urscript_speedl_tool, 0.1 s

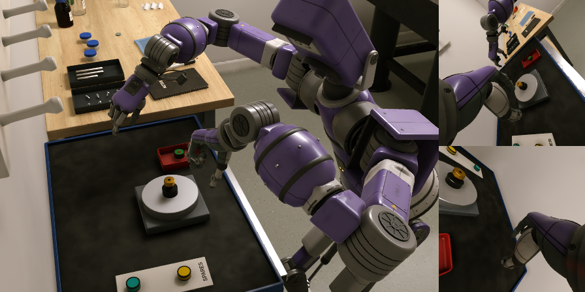R -256 763 1082, -33 94 8, -50 -10 -86, 35, tips 16 12 124, 15 81 125, 6 43 74, -10 40 66. L -35 694 812, -27 96 -11, 52 5 -85, 50, tips 15 -14 124, 24 -79 125, 6 -80 126, -10 -40 66. Base. Camera 888, 0 61 79, 100 1 0

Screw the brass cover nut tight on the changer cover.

halt
